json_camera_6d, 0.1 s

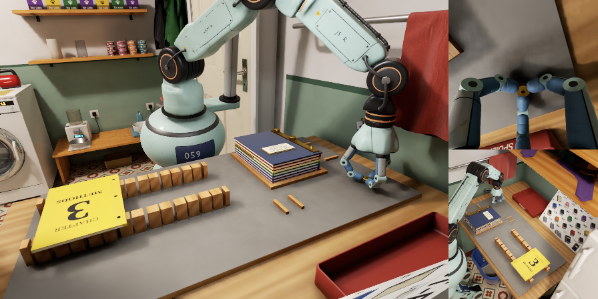R 349 80 645, 4 91 40, 82 20 -53, 14, tips 0 -15 131, 14 7 131, -13 7 131. Base. Camera 363, -4 -92 -40
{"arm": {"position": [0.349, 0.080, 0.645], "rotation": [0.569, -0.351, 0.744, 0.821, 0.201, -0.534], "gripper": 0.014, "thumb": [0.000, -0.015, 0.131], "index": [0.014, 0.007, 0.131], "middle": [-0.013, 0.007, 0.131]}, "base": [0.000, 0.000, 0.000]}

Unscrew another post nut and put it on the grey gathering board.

{"arm": {"position": [0.349, 0.080, 0.645], "rotation": [0.567, -0.352, 0.745, 0.823, 0.197, -0.534], "gripper": 0.001, "thumb": [0.000, -0.009, 0.126], "index": [0.004, 0.001, 0.124], "middle": [-0.004, 0.003, 0.124]}, "base": [0.000, 0.000, 0.000]}
